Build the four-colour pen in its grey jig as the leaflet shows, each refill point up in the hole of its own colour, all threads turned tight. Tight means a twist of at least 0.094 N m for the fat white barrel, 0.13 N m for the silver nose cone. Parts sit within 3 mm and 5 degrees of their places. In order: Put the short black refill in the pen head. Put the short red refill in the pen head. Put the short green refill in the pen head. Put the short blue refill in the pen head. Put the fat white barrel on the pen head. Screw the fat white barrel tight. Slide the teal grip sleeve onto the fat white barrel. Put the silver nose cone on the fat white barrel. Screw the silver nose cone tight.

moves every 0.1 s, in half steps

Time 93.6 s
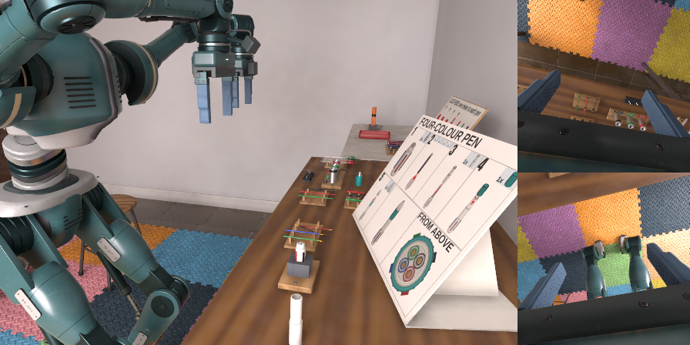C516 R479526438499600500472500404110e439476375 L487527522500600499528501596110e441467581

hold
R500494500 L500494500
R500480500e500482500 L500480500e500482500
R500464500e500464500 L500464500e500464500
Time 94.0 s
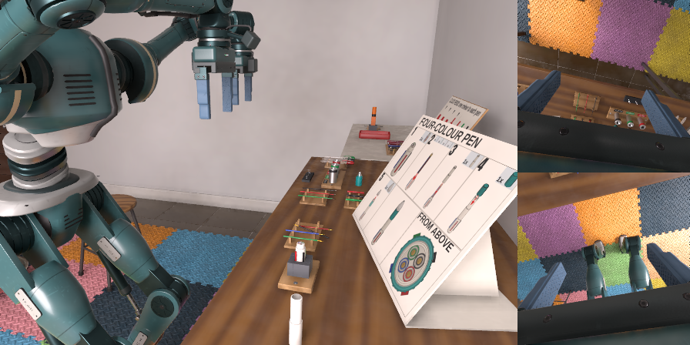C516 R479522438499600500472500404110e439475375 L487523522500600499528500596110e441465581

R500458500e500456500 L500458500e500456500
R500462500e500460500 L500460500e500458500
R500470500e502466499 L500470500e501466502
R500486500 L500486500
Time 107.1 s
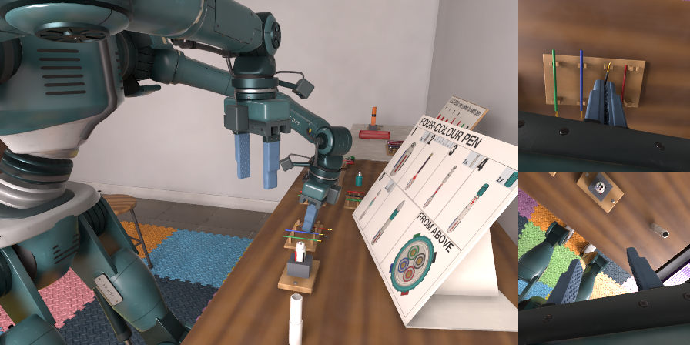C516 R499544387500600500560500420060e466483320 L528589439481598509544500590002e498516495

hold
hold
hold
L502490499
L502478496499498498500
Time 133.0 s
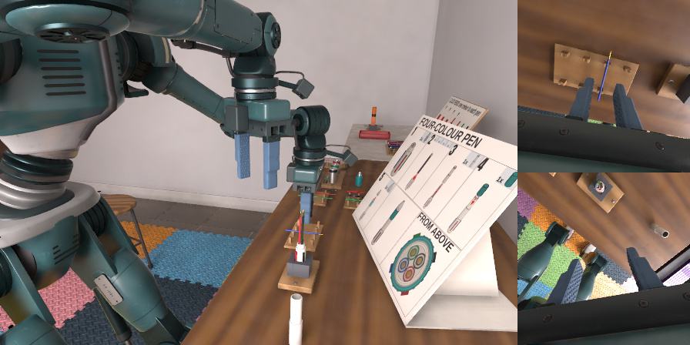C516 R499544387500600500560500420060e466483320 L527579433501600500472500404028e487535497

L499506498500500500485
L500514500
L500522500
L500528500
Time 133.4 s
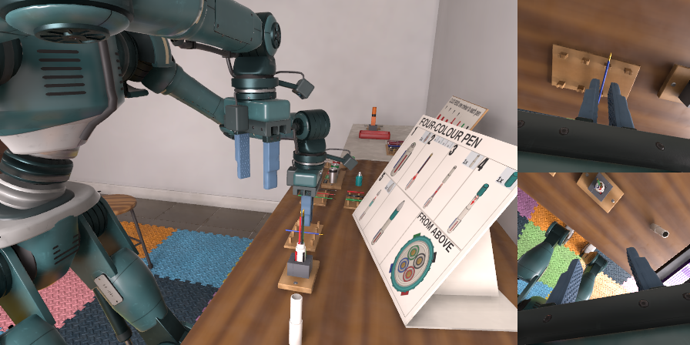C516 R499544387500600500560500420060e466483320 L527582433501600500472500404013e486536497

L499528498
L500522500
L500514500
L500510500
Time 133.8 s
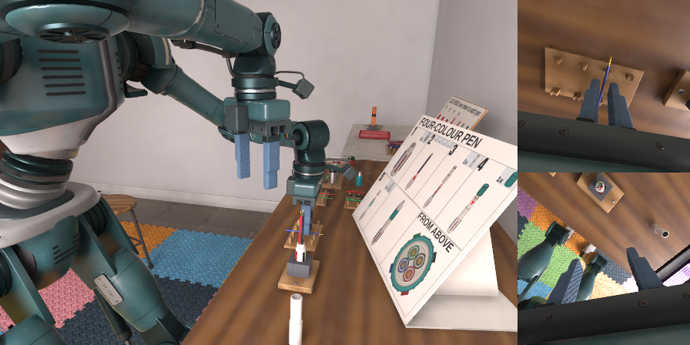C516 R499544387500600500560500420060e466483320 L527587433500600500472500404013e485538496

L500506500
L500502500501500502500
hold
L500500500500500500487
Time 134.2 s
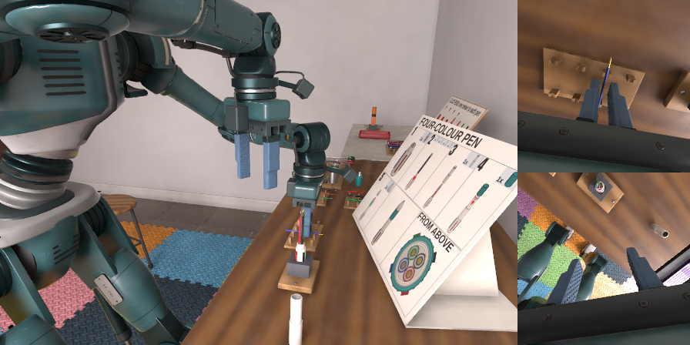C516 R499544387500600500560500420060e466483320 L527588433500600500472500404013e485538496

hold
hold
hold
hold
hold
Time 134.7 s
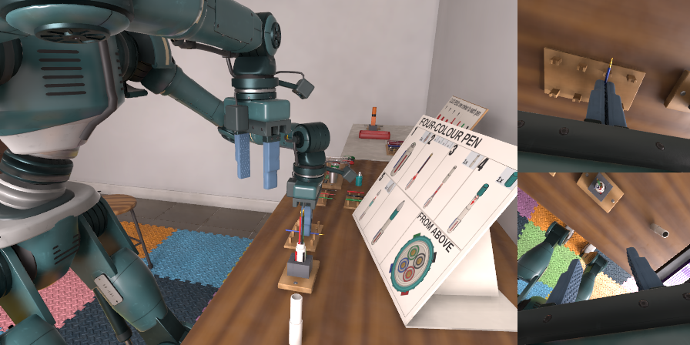C516 R499544387500600500560500420060e466483320 L527588433500600500472500404002e485538496

L499490498
L499478498496502498500
L499460496485508493500
L497448492475516488500
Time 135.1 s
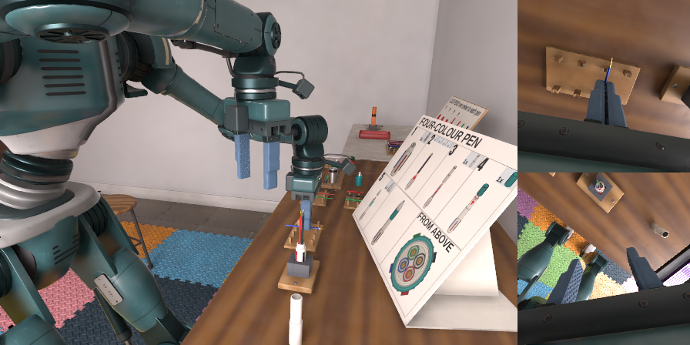C516 R499544387500600500560500420060e466483320 L527583432503600495469496405002e485536499

L493448486461526478500
L488450479448532470500
L485454471445534465500e434484577
L485456467446534460500
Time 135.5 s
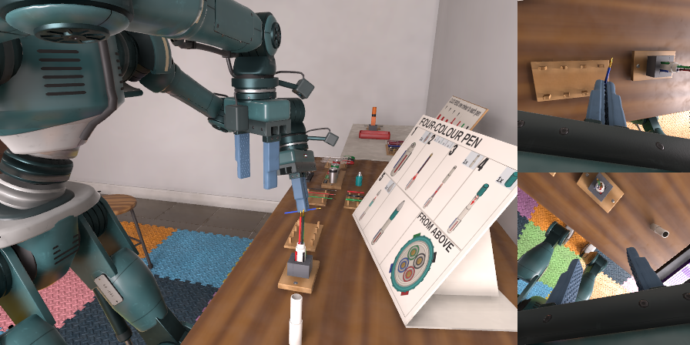C516 R499544387500600500560500420060e466483320 L524571428518590459446475420002e475532514

L483462461448532456500
L481466458450530452500
L480472453451526449500
L482476452453522450500
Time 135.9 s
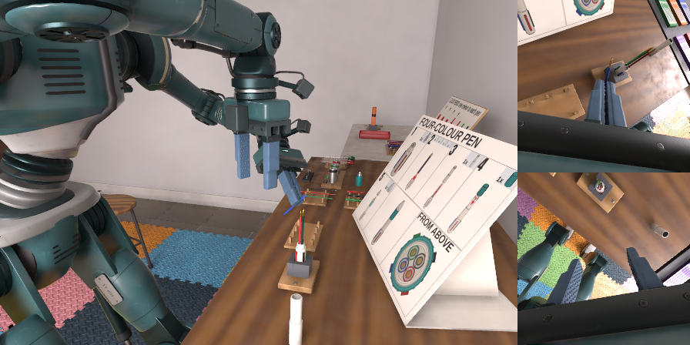C516 R499544387500600500560500420060e466483320 L520563419532557425420473446002e462530525

L490484464466512460500
L497494478479506476500
L498498482484504484500
L496496483486504483500
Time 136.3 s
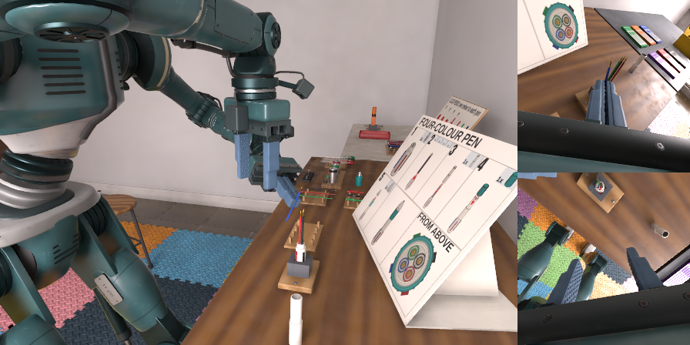C516 R499544387500600500560500420060e466483320 L518561413537533413412483456002e458531525

L493496483486506483500
L498498482489504483500e503510493
L498498479488504482500e463560474
L496498466481506476500e424610443
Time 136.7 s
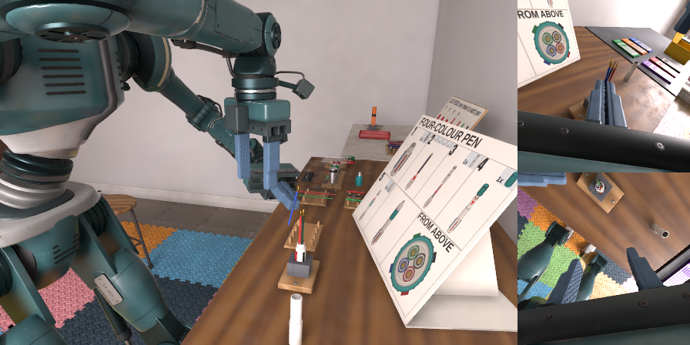C516 R499544387500600500560500420060e466483320 L518560409538520410409490460002e457536522

L499498460475504471500e410626411
L503500462481502476500
L507502468491500487500
L507504476
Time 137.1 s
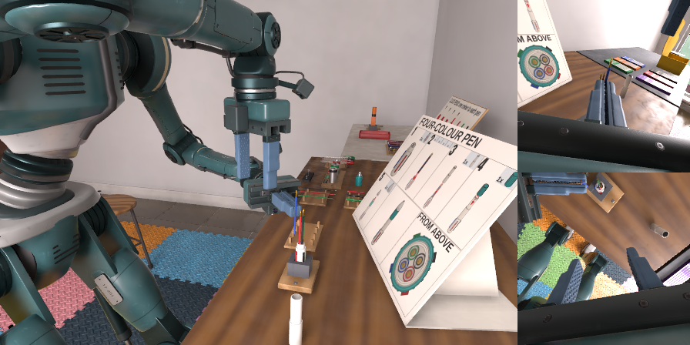C516 R499544387500600500560500420060e466483320 L519560402539502408408499461002e444556507

L506504484
hold
hold
L500500500
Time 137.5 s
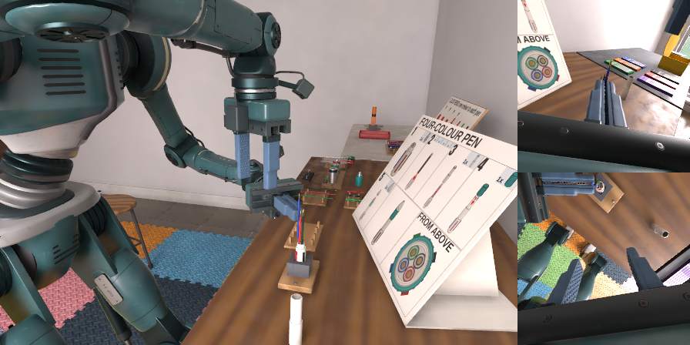C516 R499544387500600500560500420060e466483320 L519561400539501408408500461002e445557505

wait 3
L501500497
L503500493
L504502492
L503506493
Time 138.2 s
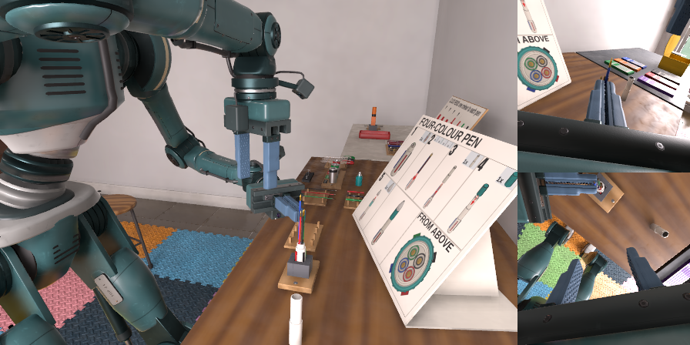C516 R499544387500600500560500420060e466483320 L520561399539501408408500461002e446557504

L499508496
L499510498
L498512501
L498512501
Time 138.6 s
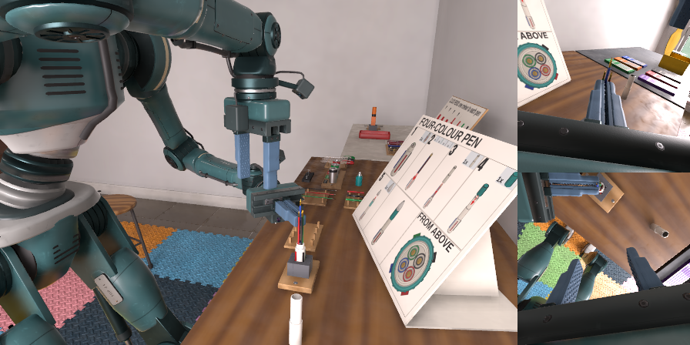C516 R499544387500600500560500420060e466483320 L520563398539502408408500461002e445558503

L500510500
L500510500
L500510500
L500510500
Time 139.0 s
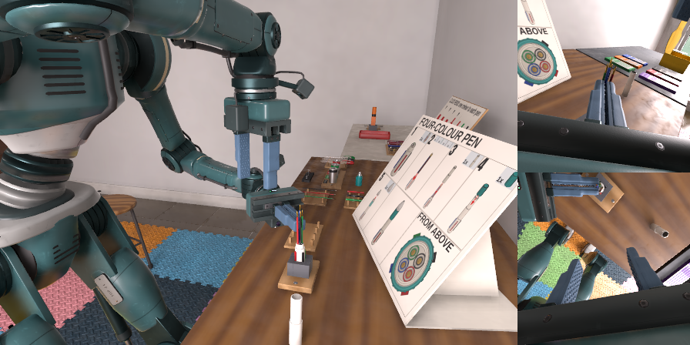C516 R499544387500600500560500420060e466483320 L520565398539501408408500461002e444559501

L500510500
L500508500
L500504500
L500502500
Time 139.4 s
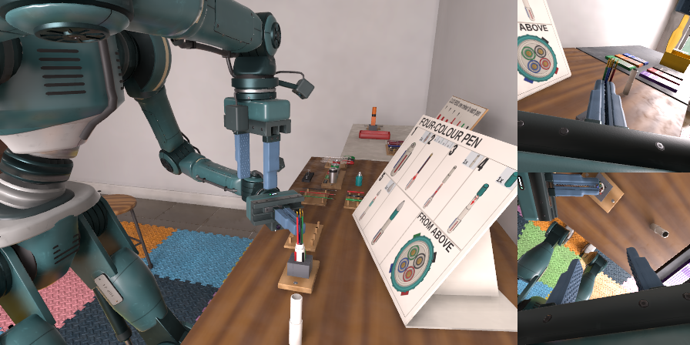C516 R499544387500600500560500420060e466483320 L520567398539502408408500461002e443560500

hold
hold
hold
hold
hold
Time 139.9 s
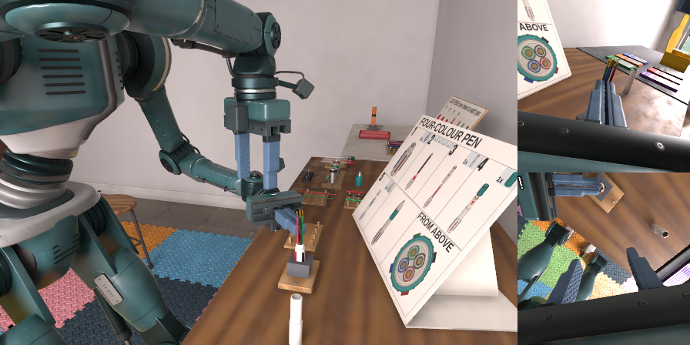C516 R499544387500600500560500420060e466483320 L520567398539502408408500461002e443560500

R506502484500504500486 L500500500500500500511
R516504463500510500500
R528514435500518500500 L498500501
R538530414500524500500 L497500507
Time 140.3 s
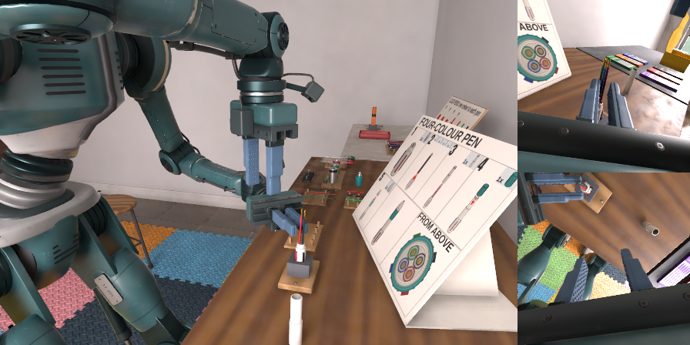C516 R502545382500600500556500417046e464484316 L520567398539502408408500461013e443560500

R540548407500528500500 L490496521
R539562412500528500500 L483490538499502498540
R534576429500526500500 L474478564497504499540
R525582444500524500500 L466464581497504499540
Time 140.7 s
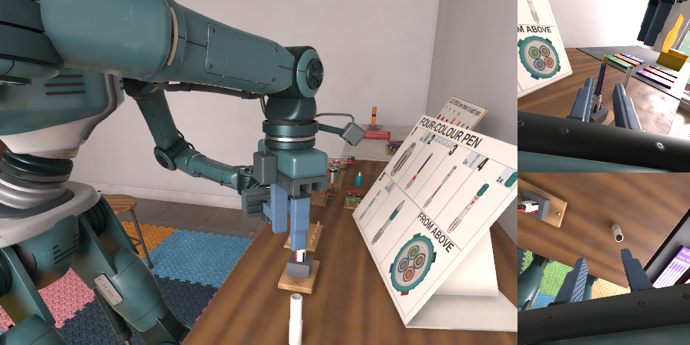C516 R511559360499600500535500406046e459491308 L516565408538501407407500462031e437557506

R513568467499516498500 L464454583499504498540
R506550484499508498500 L469448575497504499540
R504528495 L478460554
R502512499 L487476531
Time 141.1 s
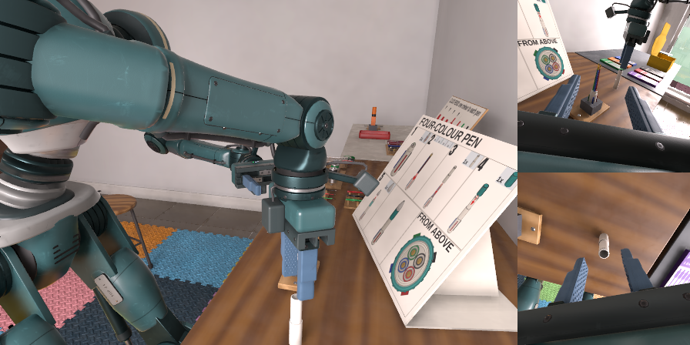C516 R513571355500600500527500404046e459497307 L509555423536500407407500464067e428548517

L495488513
L498496504
hold
hold
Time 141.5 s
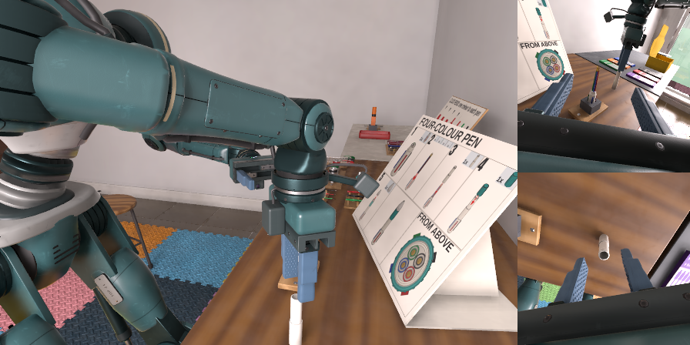C516 R513571355500600500527500404046e459497307 L508554425536500407407500464080e427547519

R500510500500500500481
R500520500
R498532501
R500540500
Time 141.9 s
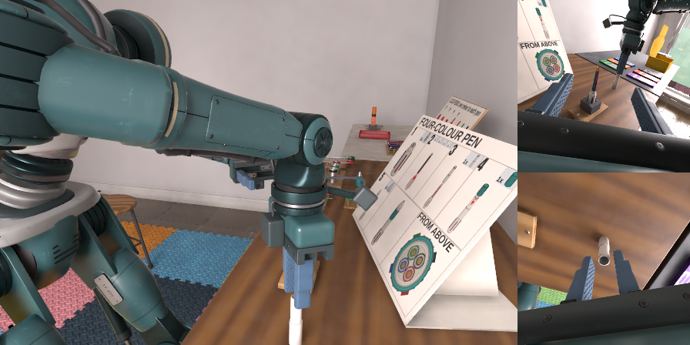C516 R513575355500600500527500404027e459500308 L508554425536500407407500464080e427547518

R500534500
R500524500
R500514500
R500508500
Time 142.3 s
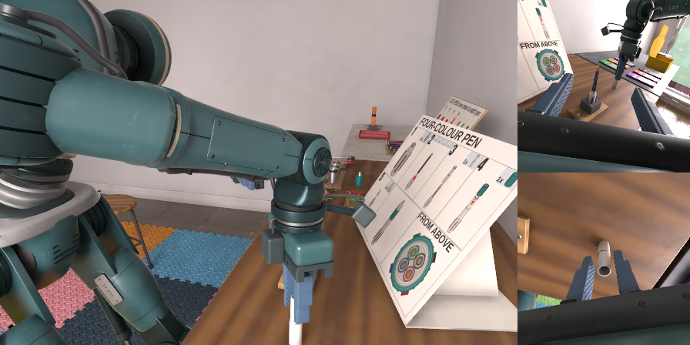C516 R513581355500600500527500404027e459503309 L509554425536500407407500464080e427547518

hold
hold
R500500500500500500483
hold
hold
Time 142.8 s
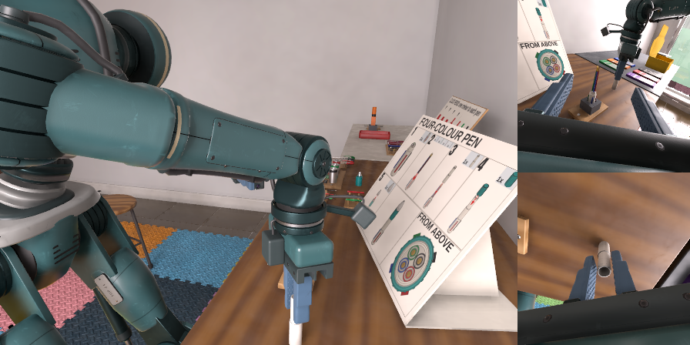C516 R513582355500600500527500404017e459503309 L509554425536500407407500464080e427547518

hold
hold
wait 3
R500488500
R499472503500496500500
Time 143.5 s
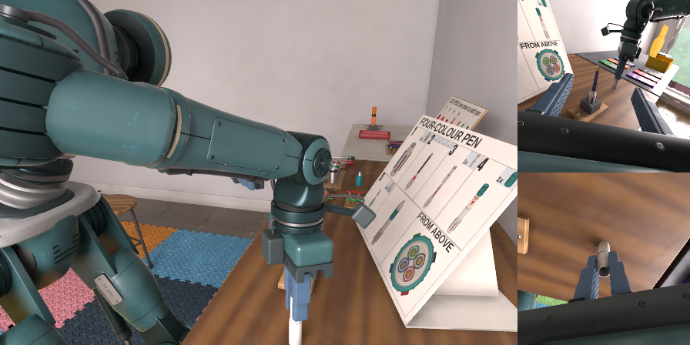C516 R513581355500600500527500404014e459502308 L509554425536500407407500464080e427547518

R501446512500490500500
R504422524500486500500
R507410542500482500500e517448518
R508410558500480500500
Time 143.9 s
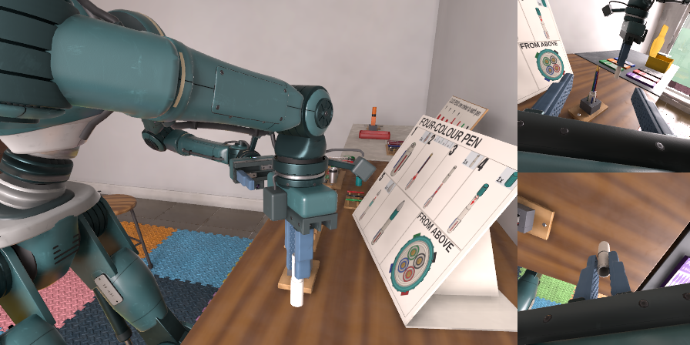C516 R514565361500600500537500407014e461494310 L508554425536500407407500464080e427547518

R510418571500478500500
R511428580501478502500
R512440589500480500500
R514450595500480500500
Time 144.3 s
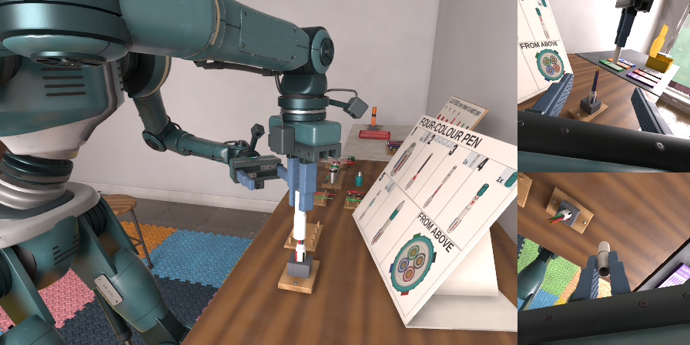C516 R516549378500600500552500414014e467487322 L509554425536500407407500464080e427548519

R513466590500482500500
R511480580500486500500
R509496559500492500500
R508508540
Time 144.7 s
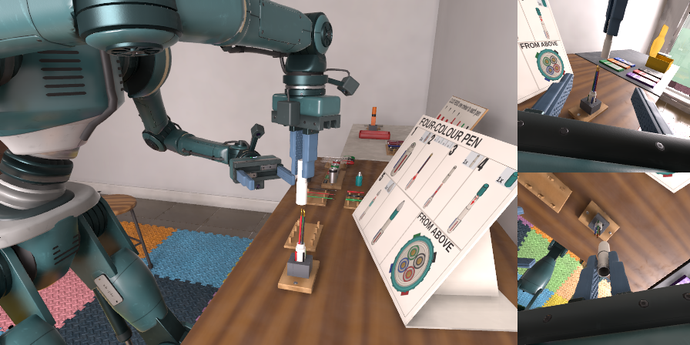C516 R519544396499600500561500420014e473485337 L508554425536500407407500464080e427548519

R505512521
R501510509
hold
hold
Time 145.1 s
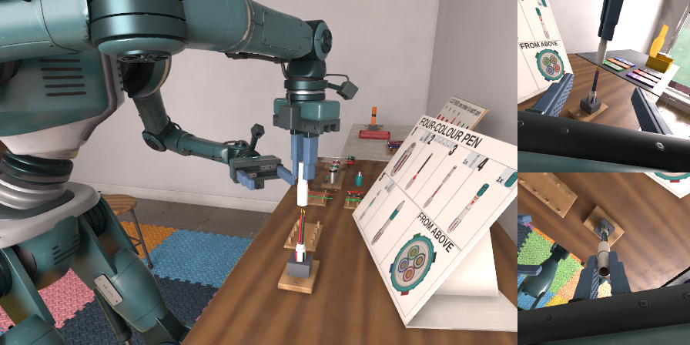C516 R520546399500600500561500420014e473486340 L508554425536500407407500464080e427548519

R499502498500498500500
hold
R500500500
hold
R500502500
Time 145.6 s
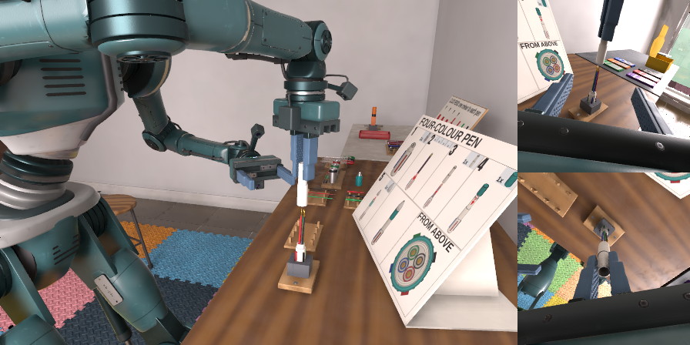C516 R519546399500600500561500421014e473486340 L509554425536500407407500464080e427548519

R502504499
R503508501
R503510501
R502512499
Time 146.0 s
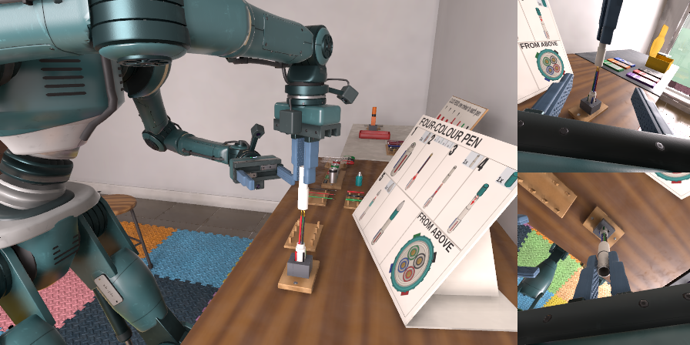C516 R520548398500600500561500421014e473487340 L509554425536500407407500464080e427548519

R502512499
R500510500
R501510502
R500512500
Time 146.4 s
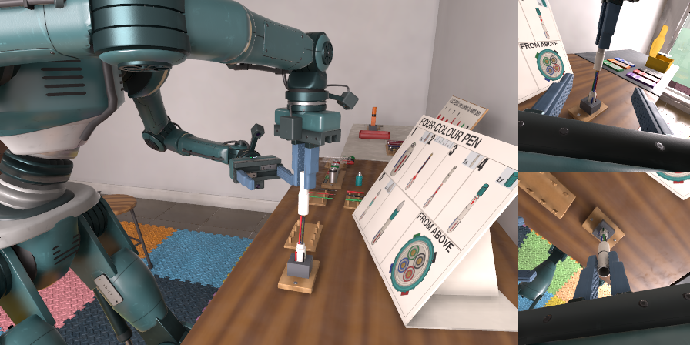C516 R520550398500600500561500421014e473488340 L508554425536500407407500464080e427548519

R500512500
R500510500
R498510501
R498512501
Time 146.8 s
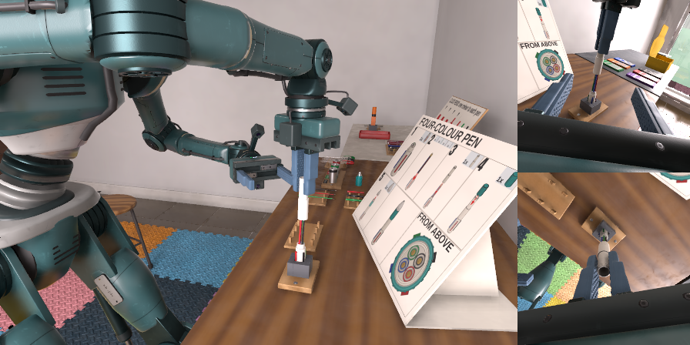C516 R520553399500600500561500421014e474490340 L508554425536500407407500464080e427548519

R499512498
R499510498
R500510500
R498512501
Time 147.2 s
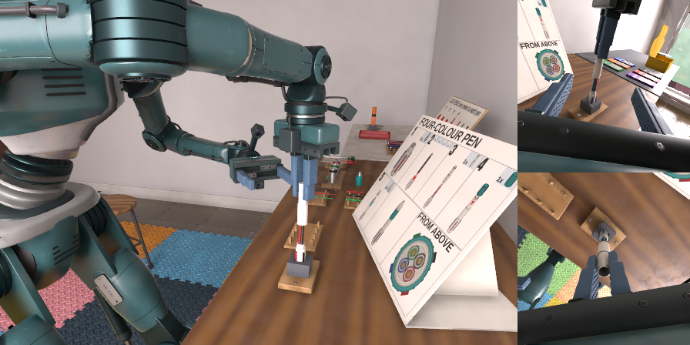C516 R520555398500600500561500421014e474491340 L508554425536500407407500464080e427548519

R498512501
R500510500
R500510500
R499512498
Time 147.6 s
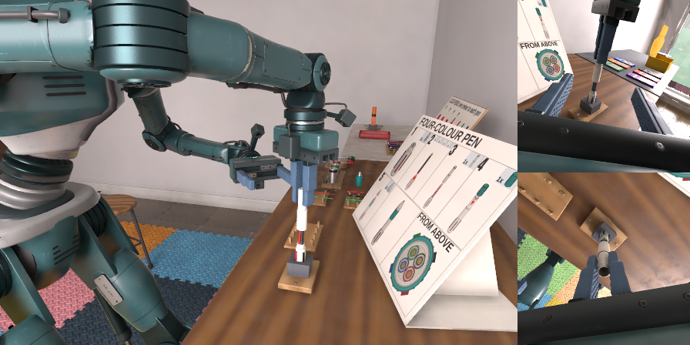C516 R519558398500600500561500421014e474492340 L508554425536500407407500464080e427548519

R497512499
R500510500
R500510500
R500512500
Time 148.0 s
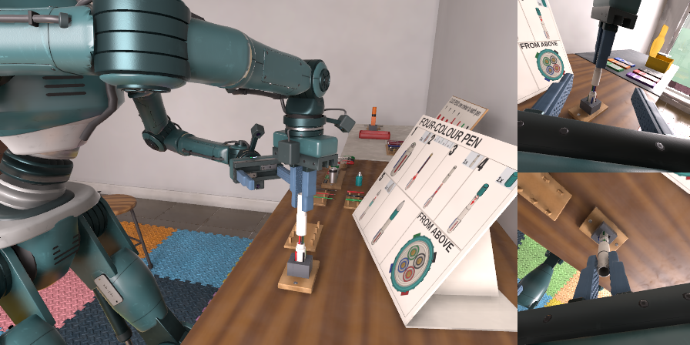C516 R519560398500600500561500421014e474494340 L509554425536500407407500464080e427548519

R500512500
R500510500
R500510500
R500512500
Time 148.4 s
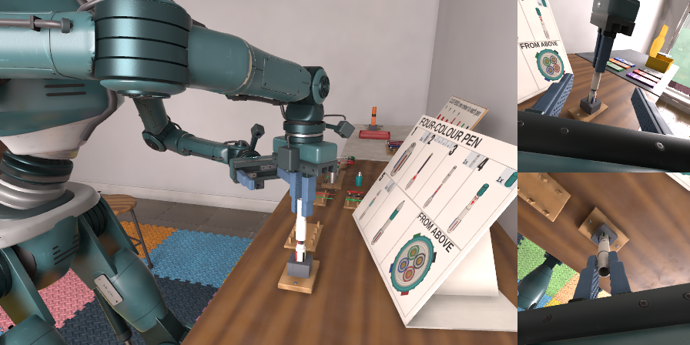C516 R519563398500600500561500421014e474495340 L508554425536500407407500464080e427548519

R500512500
R500510500
R500508500
R501508502
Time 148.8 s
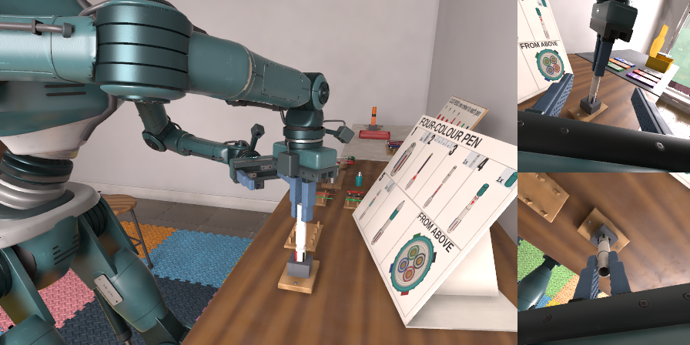C516 R519565398500600500561500421014e474496340 L508554425536500407407500464080e427548519

R501506502
R500504500
hold
hold
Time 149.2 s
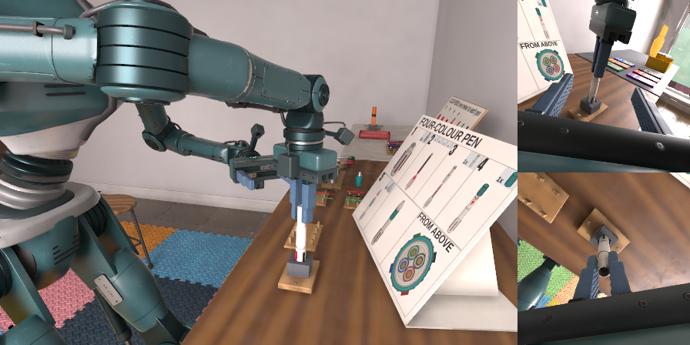C516 R519565398500600500561500421014e474497341 L508554425536500407407500464080e427548519

R500502500500548500500
R500502500502594499500
R500502500502608499500
R500502500502610499500
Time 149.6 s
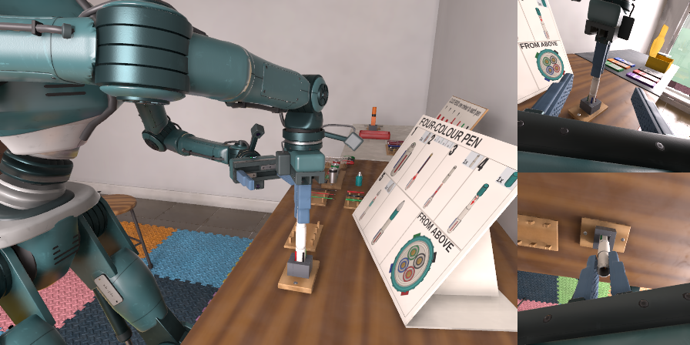C516 R519565398500600500500500400014e474496341 L508554425536500407407500464080e427548519

R500502500501610502500
R500502500501610502500
R500502500502610499500e501490502
R500502500502610499500
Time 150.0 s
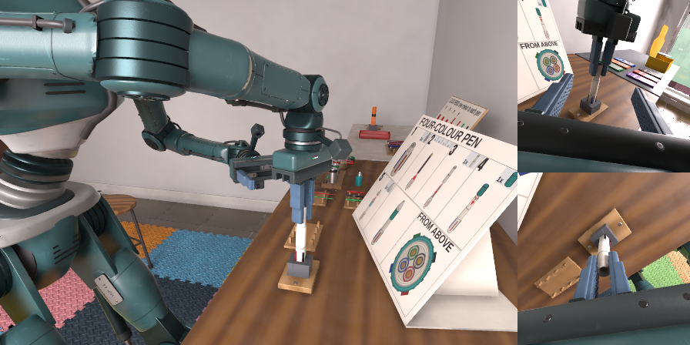C516 R519566398500600499425500434014e474495341 L508554425536500407407500464080e426547518

R500502500502610499500
R500502500502610499500
R500502500502610499500
R500502500503610501500
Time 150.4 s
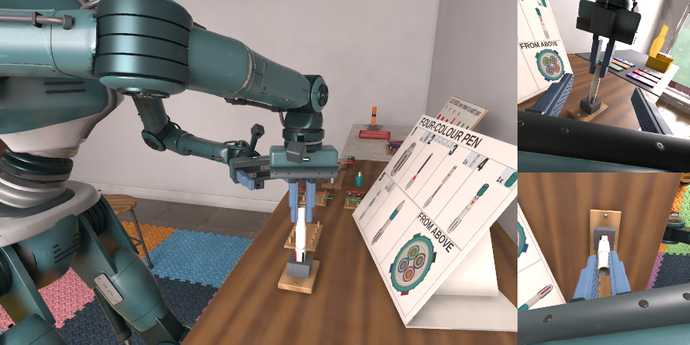C516 R519566398500600499401500512014e474495341 L508554425536500407407500464080e426547518

R500502500502610499500
R501502502502610499500
R501502502500610500500
R501502502500610500500
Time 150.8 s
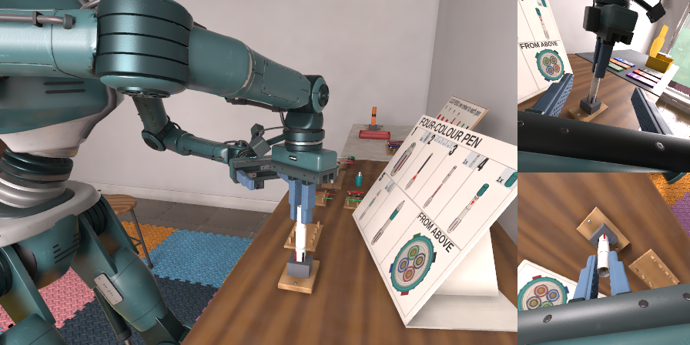C516 R519566398499600499443500582014e474495341 L508554425536500407407500464080e426547518

R500502500502610499500
R500502500502608499500
R500502500500608500500
R501502502500610500500
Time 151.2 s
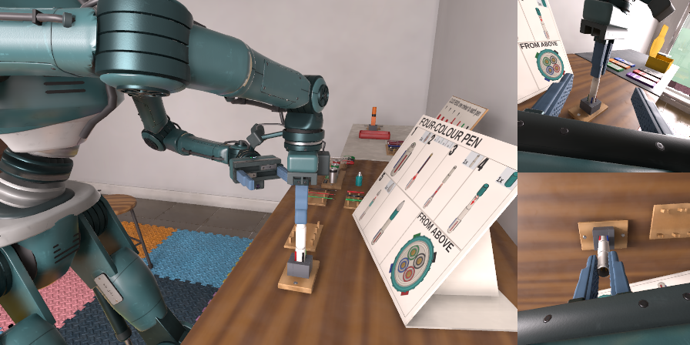C516 R519566398499600500512500599014e474494341 L508554425536500407407500464080e426547518

R501502502500610500500
R501502502502610499500e501490502
R501502502502610499500
R501502502502610499500
